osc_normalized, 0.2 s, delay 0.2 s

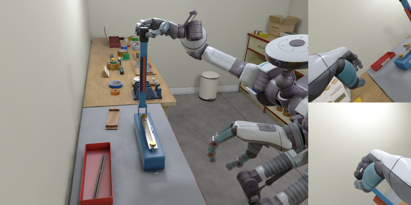R 791 -178 491, 78 61 -18, 63 -75 20, 34, tips 22 31 152, 34 88 155, 9 84 153. L 666 422 269, 48 -16 -86, -82 27 -51, 37, tips 22 -29 154, 34 -87 155, 9 -86 155. Base. Camera 967 920 708, -18 -88 -45, -98 19 3

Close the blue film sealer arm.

[-0.003, 0.271, -0.081, -0.192, 0.000, 0.012, 0.66, 0.000, 0.000, 0.000, 0.000, 0.000, 0.000, 0.000, 0.000, 0.000, 0.000, 0.000, 0.000, 0.000, 0.000, 0.000, 0.38, 0.000, 0.000, 0.000, 0.000, 0.000, 0.000, 0.000, 0.000, 0.000, 0.000, 0.000, 0.000]
